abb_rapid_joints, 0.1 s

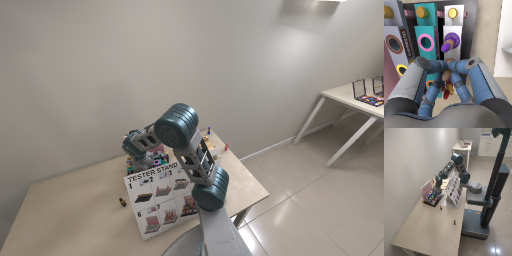R joints 16 -58 18 119 14 33 -88, 545 155 86, 25 -5 -97, -50 85 -17, 11, tips 0 -14 157, 14 0 157, 0 16 157, -16 0 157. Torso joints 574. Base. Camera 17 126 758, 70 -33 -63, -43 -90 0
MoveAbsJ [15.7,-58.0,18.1,119.2,14.0,33.0,-87.9], vmax, fine, tool0;
g_MoveTo 11.1;
Set_thumb [0.0,-14.3,157.2];
Set_index [14.3,0.0,157.0];
Set_middle [0.0,15.8,157.1];
Set_ring [-16.3,0.0,157.0];
Set_torso [574.2];
Set_base [0.0,0.0,0.0];

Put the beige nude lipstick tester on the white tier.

MoveAbsJ [15.7,-58.0,18.7,119.4,13.9,32.1,-87.8], vmax, fine, tool0;
g_MoveTo 0.0;
Set_thumb [0.0,-6.8,153.8];
Set_index [5.3,0.0,152.7];
Set_middle [-2.0,3.8,151.1];
Set_ring [-5.0,0.0,151.6];
